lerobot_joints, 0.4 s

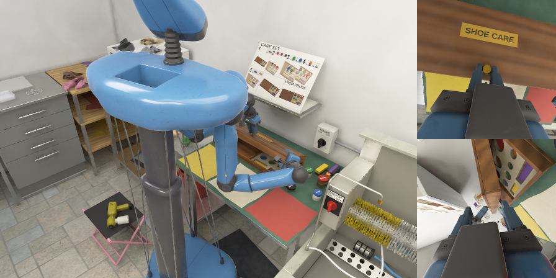R joints 66 -6 116 76 -106 38, 377 -370 1033, 78 55 -31, -44 13 -89, 68. L joints -43 32 93 -8 -110 23, 506 -135 1040, 27 -9 -96, -27 -96 1, 21. Torso joints 722. Base. Camera -844 -687 1949, 70 44 -56, 53 -85 0
{"right_j1.pos": 65.8, "right_j2.pos": -5.5, "right_j3.pos": 115.5, "right_j4.pos": 76.5, "right_j5.pos": -105.9, "right_j6.pos": 38.0, "right_grip.pos": 72, "left_j1.pos": -42.6, "left_j2.pos": 32.1, "left_j3.pos": 93.0, "left_j4.pos": -7.6, "left_j5.pos": -110.3, "left_j6.pos": 23.2, "left_grip.pos": 23, "t1.pos": 721.9, "forward.pos": 0.0, "left.pos": 0.0, "turn_left.pos": 0.0}

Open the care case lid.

{"right_j1.pos": 65.8, "right_j2.pos": -6.1, "right_j3.pos": 113.6, "right_j4.pos": 76.8, "right_j5.pos": -105.1, "right_j6.pos": 35.0, "right_grip.pos": 72, "left_j1.pos": -42.6, "left_j2.pos": 32.0, "left_j3.pos": 93.3, "left_j4.pos": -7.8, "left_j5.pos": -110.7, "left_j6.pos": 23.1, "left_grip.pos": 18, "t1.pos": 722.0, "forward.pos": 0.1, "left.pos": 0.0, "turn_left.pos": 0.0}
